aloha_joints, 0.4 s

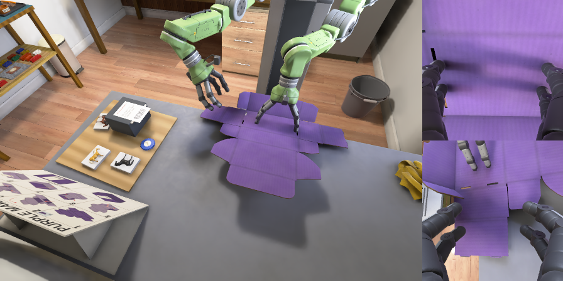R joints 20 -1 73 27 84 -131 34, 552 -212 105, 10 58 -81, 99 -1 12, 79, tips 19 -48 147, 18 48 146, -18 48 147, -18 -48 147. L joints -26 -14 62 54 22 -101 148, 534 13 17, 34 0 -94, 1 -100 0, 126, tips 19 73 147, 18 -72 148, -18 -74 147, -18 74 147. Torso joints 668. Base. Camera 1114 -32 645, -55 -22 -81, -31 95 -4
[-0.462, -0.252, 1.090, 0.939, 0.392, -1.765, 2.578, 1.00, 0.019, 0.073, 0.147, 0.018, -0.072, 0.148, -0.018, -0.074, 0.147, -0.018, 0.074, 0.147, 0.343, -0.009, 1.279, 0.471, 1.470, -2.279, 0.591, 0.63, 0.019, -0.048, 0.147, 0.018, 0.048, 0.146, -0.018, 0.048, 0.147, -0.018, -0.048, 0.147, 0.668, 0.000, 0.000, 0.000]

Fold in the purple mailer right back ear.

[-0.541, -0.450, 1.053, 1.100, 0.052, -1.392, 2.556, 1.00, 0.019, 0.072, 0.147, 0.018, -0.072, 0.147, -0.018, -0.064, 0.150, -0.018, 0.067, 0.149, 0.438, 0.498, 0.730, 0.148, 1.800, -2.359, 0.500, 0.63, 0.018, -0.047, 0.146, 0.018, 0.048, 0.146, -0.018, 0.048, 0.146, -0.018, -0.048, 0.146, 0.666, 0.000, 0.000, 0.000]
